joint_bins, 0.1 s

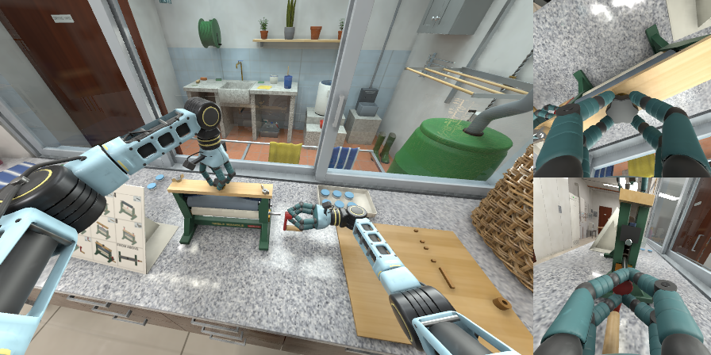R joints 29 18 -15 55 111 -82 -19, 543 -101 106, 11 99 -7, 98 -9 17, 0, tips 20 3 127, 19 10 133, -19 5 129, -19 -6 129. L joints 91 25 -80 68 88 -100 -82, 571 143 254, -1 -1 -100, 57 82 -1, 17, tips 19 16 128, 19 -17 130, -19 -17 130, -19 18 130. Torso joints 845. Base. Camera 139 -3 635, 76 -1 -65, -2 -100 0

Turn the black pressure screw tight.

128 128 128 129 127 129 129 0 128 128 128 128 128 128 128 128 128 128 128 128 128 128 128 128 128 128 128 5 128 128 128 128 128 128 128 128 128 128 128 128 128 128 128 128
